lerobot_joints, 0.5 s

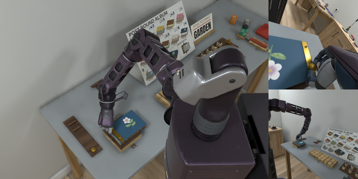R joints 60 74 -114 87 -37 38 63, 310 -330 858, -1 0 -100, 7 100 0, 7, tips 14 25 90, 15 52 92, 5 37 55, -8 34 49, -18 34 44. Torso joints 803. Base. Camera 214 313 1895, -1 -64 -77, -100 2 0
{"j1.pos": 60.1, "j2.pos": 73.6, "j3.pos": -114.1, "j4.pos": 86.9, "j5.pos": -37.5, "j6.pos": 38.3, "j7.pos": 63.5, "grip.pos": 9, "thumb_x.pos": 13.9, "thumb_y.pos": 24.8, "thumb_z.pos": 90.3, "index_x.pos": 15.3, "index_y.pos": 51.5, "index_z.pos": 91.5, "middle_x.pos": 5.4, "middle_y.pos": 37.0, "middle_z.pos": 54.6, "ring_x.pos": -8.4, "ring_y.pos": 34.1, "ring_z.pos": 49.1, "little_x.pos": -18.0, "little_y.pos": 33.9, "little_z.pos": 44.5, "t1.pos": 803.1, "forward.pos": 0.0, "left.pos": 0.0, "turn_left.pos": 0.0}

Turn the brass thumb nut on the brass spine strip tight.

{"j1.pos": 33.7, "j2.pos": 82.2, "j3.pos": -92.7, "j4.pos": 102.8, "j5.pos": -7.7, "j6.pos": 1.1, "j7.pos": 66.3, "grip.pos": 0, "thumb_x.pos": 15.2, "thumb_y.pos": 30.7, "thumb_z.pos": 88.1, "index_x.pos": 16.1, "index_y.pos": 45.8, "index_z.pos": 89.1, "middle_x.pos": 5.4, "middle_y.pos": 38.0, "middle_z.pos": 52.6, "ring_x.pos": -8.3, "ring_y.pos": 35.8, "ring_z.pos": 47.0, "little_x.pos": -18.2, "little_y.pos": 35.5, "little_z.pos": 42.4, "t1.pos": 803.1, "forward.pos": 0.0, "left.pos": 0.0, "turn_left.pos": 0.0}
